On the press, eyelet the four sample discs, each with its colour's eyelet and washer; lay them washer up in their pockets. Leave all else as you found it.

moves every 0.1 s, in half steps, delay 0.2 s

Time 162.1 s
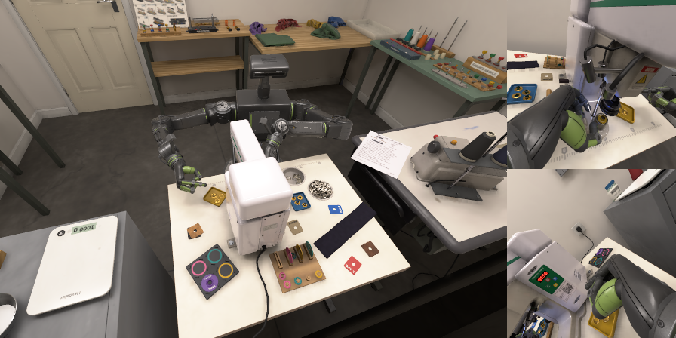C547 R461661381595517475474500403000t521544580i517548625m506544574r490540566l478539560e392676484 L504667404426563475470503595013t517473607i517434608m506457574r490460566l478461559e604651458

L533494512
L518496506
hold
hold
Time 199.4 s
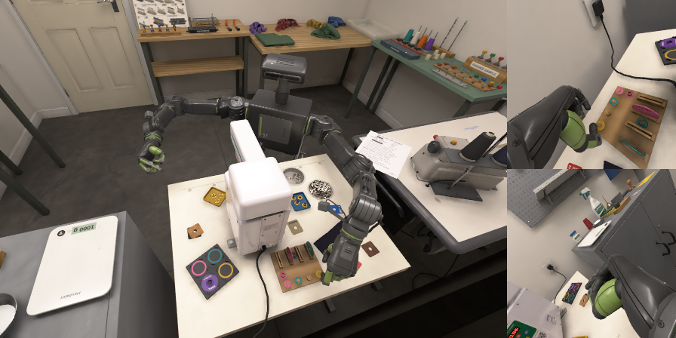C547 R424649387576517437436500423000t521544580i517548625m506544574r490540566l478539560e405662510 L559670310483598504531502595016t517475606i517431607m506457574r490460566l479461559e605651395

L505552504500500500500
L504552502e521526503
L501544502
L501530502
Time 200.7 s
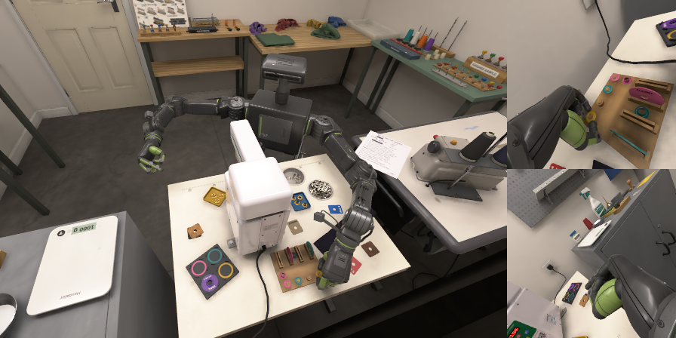C547 R424649387576517437436500423000t521544580i517548625m506544574r490540566l478539560e405663510 L560684311483598504531502595009t517470606i518435607m506457574r490460566l479461559e610659396

Li500500499m500500499r500500499l500500499
Lm500500498r500500498l500500498
Li500502500m500500497r500500497
hold
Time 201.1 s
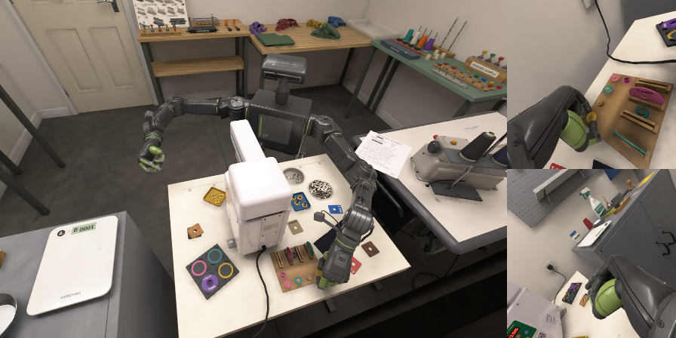C547 R424649387576517437436500423000t521544580i517548625m506544574r490540566l478539560e405663510 L560684311483599504531502595009t517471606i518437608m506457574r490460566l479461559e610659396

Lm500500498l501500499
L501494502t500499500i500502500r500499499
L501478502
L501458502
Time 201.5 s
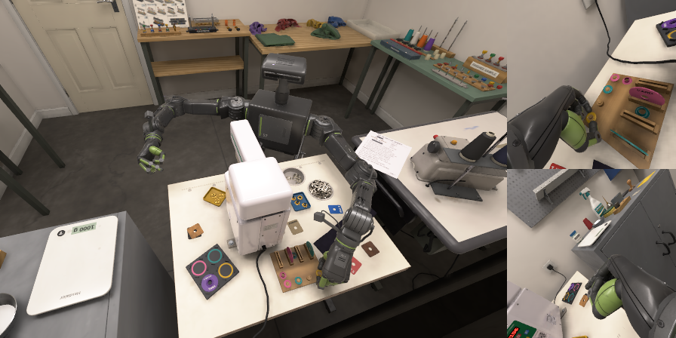C547 R424649387576517437436500423000t521544580i517548625m506544574r490540566l478539560e405663510 L560684311483599504531502595009t517471606i518438608m506457571r490460563l479461557e610659396

L501440502t500498499i500502499
L500432507
L493438530506498501500
L484444557509494504500
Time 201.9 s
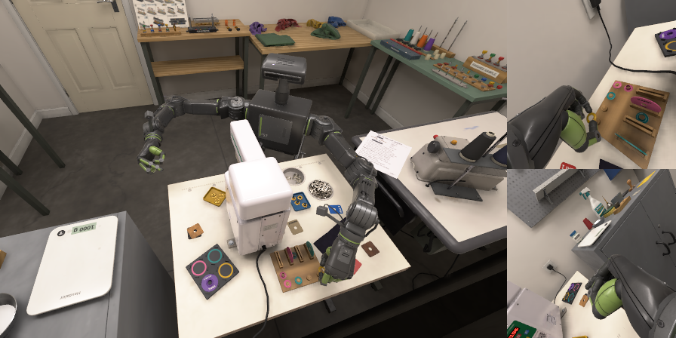C547 R424649387576517437436500423000t521544580i517548625m506544574r490540566l478539560e405663510 L560675311483598504531502595007t518470606i518438608m506457570r490459562l479461557e608655395

L479448577512494504500
L477450588515494505500t500499500e528480511
L474450594518492506500
L476450593518492506500
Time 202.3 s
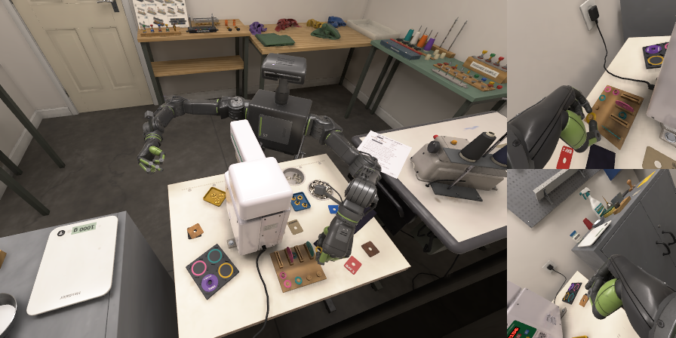C547 R424649387576517437436500423000t521544580i517548625m506544574r490540566l478539560e405663510 L556663324480598510528496596007t518469606i518438608m506457570r490459562l479461557e611651397

L476450593518494506500
L474450594518494506500
L474450594518492506500
L474450594518492506500
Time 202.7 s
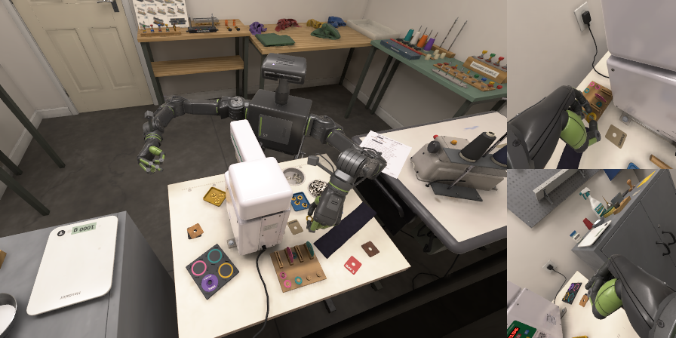C547 R424649387576517437436500423000t521544580i517548625m506544574r490540566l478539560e405663510 L549652344475595520523486596007t518469607i518438608m506457570r490459562l479461557e615646399

L476450593518494506500
L474450594518494506500e496460509
L474450594518492506500e504444518
L476448593518492506500e504444521
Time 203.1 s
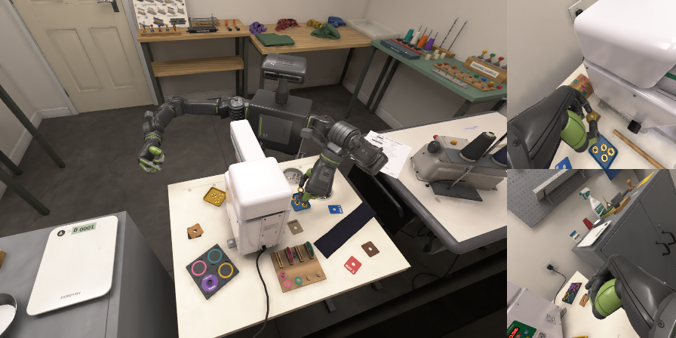C547 R424649387576517437436500423000t521544580i517548625m506544574r490540566l478539560e405663510 L543641364470590530518475595007t518469607i518438608m506457570r490459562l479461557e614642399

L476450593518494506500e498448520
L474452591518494506500e497450521
L477454588516492507500e493456519
L479456579515494505500e495456522
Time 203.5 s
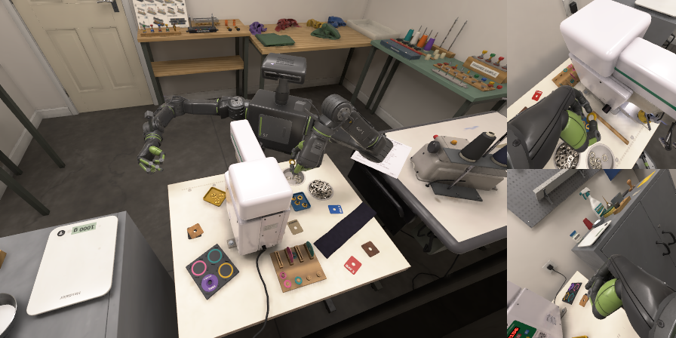C547 R424649387576517437436500423000t521544580i517548625m506544574r490540566l478539560e405663510 L536630385464585539514464592007t518469607i518438608m506457570r490459562l479461557e615630404

L483466560512496504500e496464519
L489476540507496503500
L497490518
L503496505503500501500
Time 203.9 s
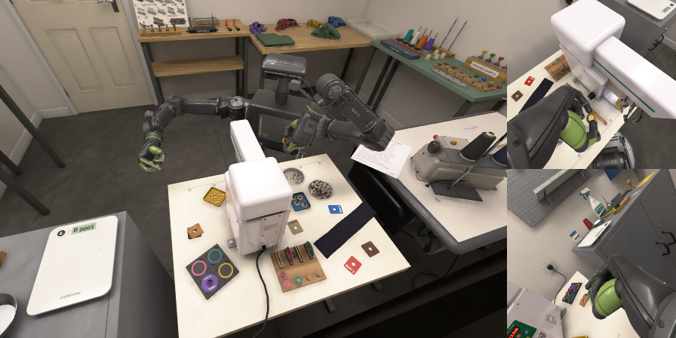C547 R424649387576517437436500423000t521544580i517548625m506544574r490540566l478539560e405663510 L531622400459580545512456589007t518469607i518438608m506457570r490459562l479461557e614621408

hold
hold
hold
hold
